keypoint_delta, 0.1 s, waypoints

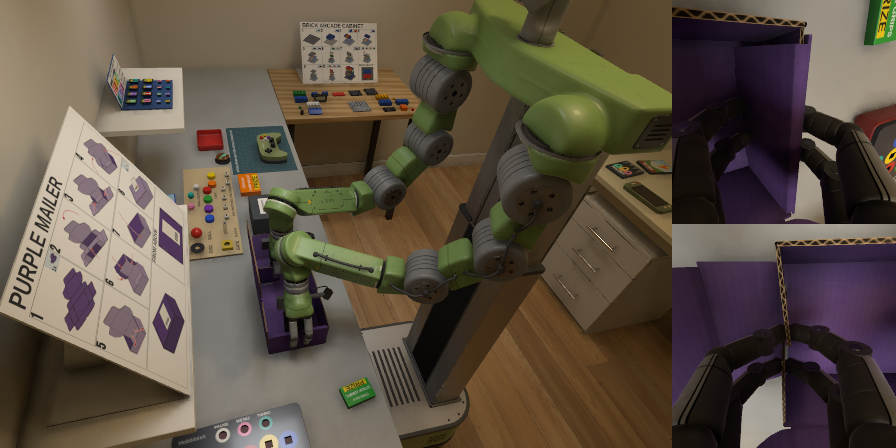R -60 935 794, 0 100 1, 28 1 -96, 0, tips 19 -2 143, 18 11 144, -18 6 143, -18 -8 143. L 7 947 575, 11 91 -39, 25 -41 -88, 29, tips 18 3 143, 18 -43 148, -18 -41 147, -18 3 144. Base. Camera 1767, 7 68 73, 99 -11 0

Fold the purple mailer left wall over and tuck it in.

R499506500502500501502500501t500515490i500486495m501490495r500512494 L499499501493513526508489475t500477482i500515499m500512500r500488493 B500500500
